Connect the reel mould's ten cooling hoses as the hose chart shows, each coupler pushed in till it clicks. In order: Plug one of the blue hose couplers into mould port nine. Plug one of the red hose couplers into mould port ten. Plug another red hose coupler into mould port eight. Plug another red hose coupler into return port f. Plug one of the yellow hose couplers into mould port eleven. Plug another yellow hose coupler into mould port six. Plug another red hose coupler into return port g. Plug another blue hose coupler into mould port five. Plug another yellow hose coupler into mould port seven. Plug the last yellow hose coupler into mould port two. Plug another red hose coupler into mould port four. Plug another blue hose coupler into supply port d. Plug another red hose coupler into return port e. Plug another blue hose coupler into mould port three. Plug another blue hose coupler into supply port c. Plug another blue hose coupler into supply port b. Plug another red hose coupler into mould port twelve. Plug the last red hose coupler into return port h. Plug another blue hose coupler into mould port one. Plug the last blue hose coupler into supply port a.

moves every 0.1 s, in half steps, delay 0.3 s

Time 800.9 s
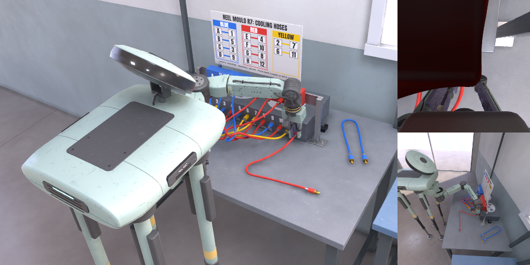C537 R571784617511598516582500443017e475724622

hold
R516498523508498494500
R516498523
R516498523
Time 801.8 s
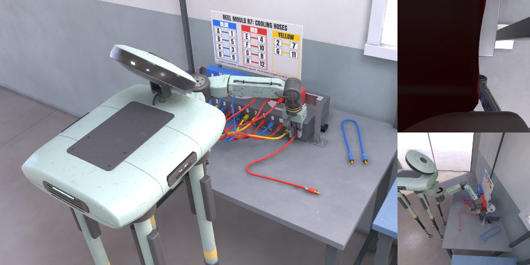C537 R571785618511598517582501443017e475724622

R499498498e493492499
hold
hold
hold
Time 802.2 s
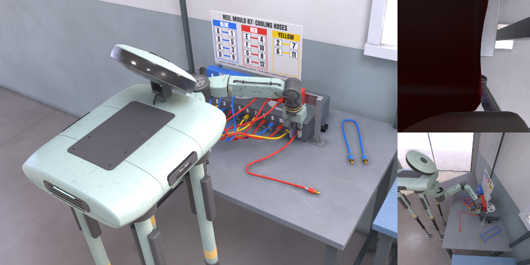C537 R571785618511598516582500443017e475724623

hold
R500498500
R499480498
R497462490500506500500
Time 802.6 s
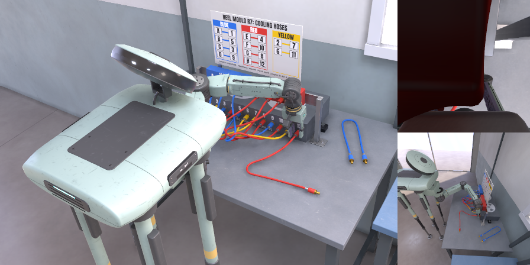C537 R571784618512598517582500443031e475723622

R487458460500526500500
R476466423500546500500e477486498
R470482401500558500500e475492499
R467496389500566500500
